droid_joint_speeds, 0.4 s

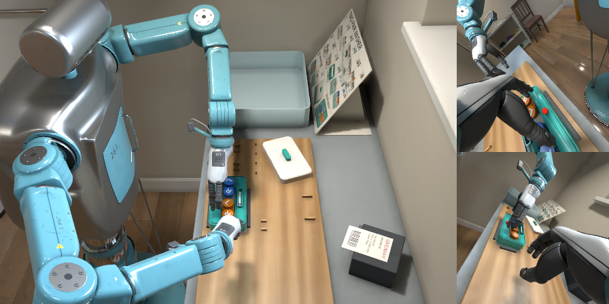R joints 102 70 -118 112 130 -29 -54, 431 -213 130, 0 25 -97, 41 88 22, 33, tips 15 23 125, 24 71 125, 6 71 125. L joints 106 18 -118 105 100 -35 -9, 389 -17 110, -4 13 -99, -1 99 13, 96, tips 16 10 123, 23 -106 124, 6 -100 125. Torso joints 307. Base. Camera 513 -891 1067, -7 73 -68, 100 5 -5

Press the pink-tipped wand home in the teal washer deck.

[0.00, 0.00, 0.00, 0.00, 0.00, 0.00, 0.00, 0.65, 0.000, 0.000, 0.000, 0.000, 0.000, 0.000, 0.000, 0.000, 0.000, 0.01, 0.01, -0.01, 0.00, -0.02, 0.01, 0.05, 0.01, 0.000, -0.025, 0.006, 0.000, 0.008, 0.003, -0.001, 0.007, 0.003, 0.000, 0.000, 0.000, 0.000]
